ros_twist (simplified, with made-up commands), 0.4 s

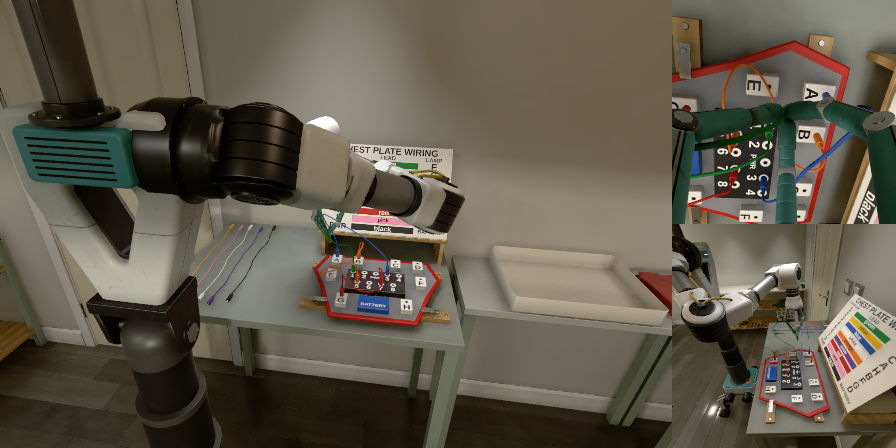R 534 -206 1031, 7 -4 -100, 92 -39 8, 2, tips 0 -7 199, 7 4 200, -5 6 199. Base. Camera -415 -365 1549, 88 12 -46, 14 -99 2

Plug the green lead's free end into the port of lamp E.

twist: {linear: {x: -0.008, y: -0.018, z: -0.125}, angular: {x: -0.11, y: -0.04, z: -0.01}}
gripper: {position: 0.001}
thumb: {thumb_x: 0.000, thumb_y: -0.001, thumb_z: 0.005}
index: {index_x: 0.004, index_y: -0.001, index_z: 0.004}
middle: {middle_x: -0.005, middle_y: -0.014, middle_z: 0.004}
cmd_vel: {linear: {x: 0.000, y: 0.000}, angular: {z: 0.000}}
